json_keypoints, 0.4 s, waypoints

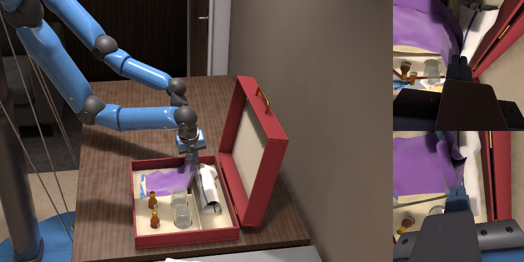R 586 -335 171, 18 31 -93, 98 -1 19, 2. L 587 -228 147, 17 -47 -87, 98 -1 20, 3. Base. Camera 359 -1734 1172, 14 84 -53, 99 -16 1
{"right": {"points": [564.4, -372.2, 283.0, 575.2, -335.0, 168.9, 596.9, -335.1, 173.0]}, "left": {"points": [566.8, -171.2, 250.5, 597.9, -227.9, 148.8, 575.7, -227.7, 144.4]}, "base": [0.0, 0.0, 0.000]}

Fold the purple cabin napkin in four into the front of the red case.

{"right": {"points": [559.7, -370.2, 258.8, 571.7, -333.5, 144.8, 591.4, -333.8, 148.5]}, "left": {"points": [564.9, -170.6, 227.6, 593.5, -227.2, 125.2, 573.8, -226.9, 121.5]}, "base": [0.1, 0.0, 0.000]}
